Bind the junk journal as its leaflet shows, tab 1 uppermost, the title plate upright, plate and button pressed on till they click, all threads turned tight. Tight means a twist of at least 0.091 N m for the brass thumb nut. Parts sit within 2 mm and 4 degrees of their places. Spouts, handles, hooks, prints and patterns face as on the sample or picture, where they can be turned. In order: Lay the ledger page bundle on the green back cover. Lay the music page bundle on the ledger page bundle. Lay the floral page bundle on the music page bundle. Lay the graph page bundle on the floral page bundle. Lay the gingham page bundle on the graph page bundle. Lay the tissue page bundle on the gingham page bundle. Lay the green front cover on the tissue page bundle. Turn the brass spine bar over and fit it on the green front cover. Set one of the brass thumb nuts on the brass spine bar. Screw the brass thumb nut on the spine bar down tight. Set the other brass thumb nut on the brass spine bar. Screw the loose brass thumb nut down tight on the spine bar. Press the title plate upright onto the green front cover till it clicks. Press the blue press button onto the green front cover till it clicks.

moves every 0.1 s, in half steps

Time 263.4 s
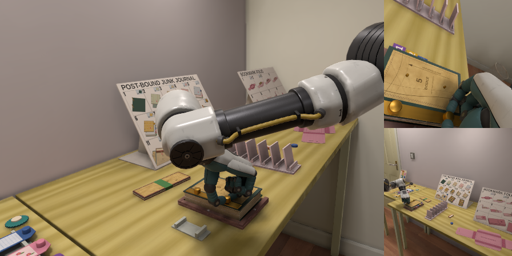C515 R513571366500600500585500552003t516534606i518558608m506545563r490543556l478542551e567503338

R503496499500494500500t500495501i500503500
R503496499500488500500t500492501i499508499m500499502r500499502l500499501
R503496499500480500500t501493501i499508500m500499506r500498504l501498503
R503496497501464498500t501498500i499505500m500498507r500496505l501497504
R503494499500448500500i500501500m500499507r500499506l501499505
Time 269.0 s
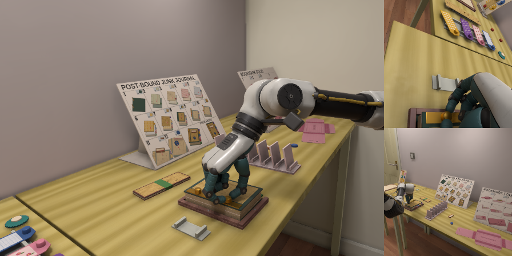C515 R512570367501600500405500470002t518534606i520558608m506543567r490540560l479540554e614527370

R503498499502610501500m500500497r500501497l500501498
R503498499502612501500
R501498498502614501500m500501498l500501498
R501498498503616499500r499501499
R501498496503614499500
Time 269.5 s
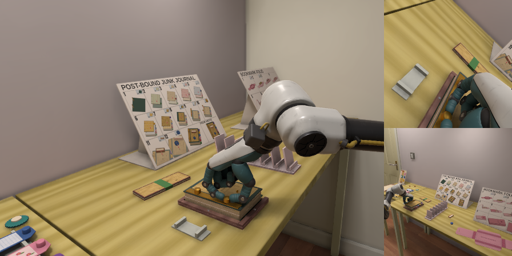C515 R513570368500600499422500562003t518534606i520558608m506544564r490541557l478541552e612532347

R501498496503616499500
R499498496503616499500i500492496m500501499r500501499
R499498497501616498500
R499498497501614498500
R499498497501616498500
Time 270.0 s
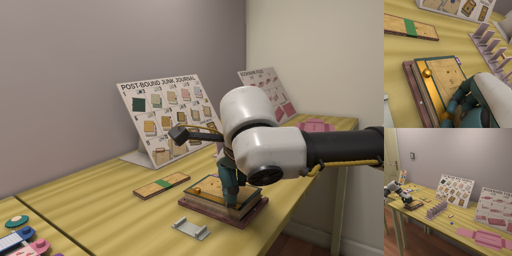C515 R513571367499600500510501599003t518533606i518558608m506545563r490542556l478541551e591524336

R499498497501614498500
R500498500501608498500
R500498500501598498500
R500498500501574498500
R501496503498540499500
